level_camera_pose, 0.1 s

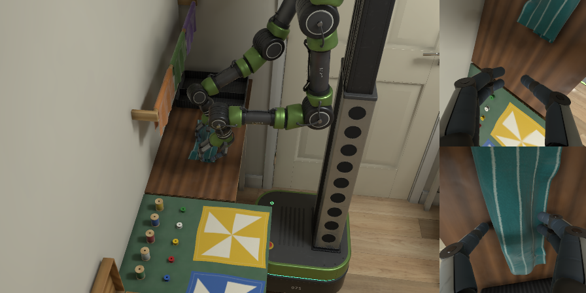R -37 1483 1668, -9 100 1, -99 -9 13, 82, tips 0 -50 146, 12 49 147, -12 49 147. L -44 1389 1454, -46 88 7, 87 44 23, 26, tips 0 22 145, 12 -21 146, -12 -21 146. Base. Camera 1506, 0 68 74, 100 0 0
R491871667491600501401491513082t500500500i500500500m500500500 L489847614454588507587544523026t500500500i500500500m500500500 B500500500

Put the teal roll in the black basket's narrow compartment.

R491871667491600501401491513072t500505500i500495500m500495500 L489847614454588507587544523027i500499500
